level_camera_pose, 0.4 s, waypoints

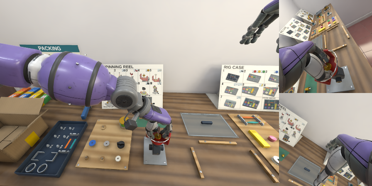R 347 57 333, 0 100 0, 5 0 100, 96, tips 15 -12 123, 21 106 124, 4 106 125, -13 107 122. L 68 354 244, 1 100 0, -98 1 -20, 28, tips 19 -26 124, 24 -70 125, 6 -68 125, -10 -42 61. Base. Head 3 34. Camera 515, 0 57 83, 100 0 0
R587514333500600500505500600096t500500500i500500500m500500500r500500500 L517589311501600500402501480028t500500500i500500500m500500500r500500500 B500500500 E500500

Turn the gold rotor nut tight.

R586514333 L517589311501600500402501480024t497495499i500503500m500503499r500502504
